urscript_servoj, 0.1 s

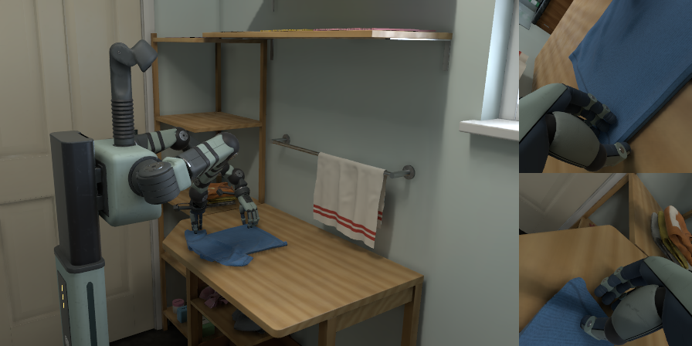R joints 106 -15 51 95 20 14 -48, 380 181 13, 1 -2 -100, 40 92 -1, 25, tips 12 21 104, 18 57 105, 3 58 105, -11 58 102. L joints 99 15 22 58 -18 -46 -85, 584 122 14, 0 0 -100, -5 100 0, 24, tips 13 -21 105, 17 -57 105, 3 -57 105, -11 -58 102. Torso joints 670. Base. Camera -462 -1492 726, 55 80 -25, 83 -56 1
servoj([1.8499, -0.2664, 0.8841, 1.6610, 0.3412, 0.2468, -0.8339]) # right
rq_move(177) # right
set_thumb([0.012, 0.021, 0.104]) # right
set_index([0.018, 0.057, 0.105]) # right
set_middle([0.003, 0.058, 0.105]) # right
set_ring([-0.011, 0.058, 0.102]) # right
servoj([1.7316, 0.2578, 0.3891, 1.0090, -0.3094, -0.7967, -1.4783]) # left
rq_move(179) # left
set_thumb([0.013, -0.021, 0.105]) # left
set_index([0.017, -0.057, 0.105]) # left
set_middle([0.003, -0.057, 0.105]) # left
set_ring([-0.011, -0.058, 0.102]) # left
set_torso([0.670])
set_base([0.000, 0.000, 0.0000])

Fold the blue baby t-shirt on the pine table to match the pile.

servoj([1.8443, -0.2650, 0.8778, 1.6581, 0.3357, 0.2468, -0.8395]) # right
rq_move(180) # right
set_thumb([0.013, 0.021, 0.104]) # right
set_index([0.017, 0.058, 0.105]) # right
set_ring([-0.010, 0.059, 0.102]) # right
servoj([1.7195, 0.2555, 0.3914, 0.9950, -0.3097, -0.8013, -1.4787]) # left
rq_move(178) # left
set_thumb([0.012, -0.021, 0.105]) # left
set_index([0.017, -0.058, 0.105]) # left
set_middle([0.003, -0.058, 0.106]) # left
set_ring([-0.011, -0.059, 0.102]) # left
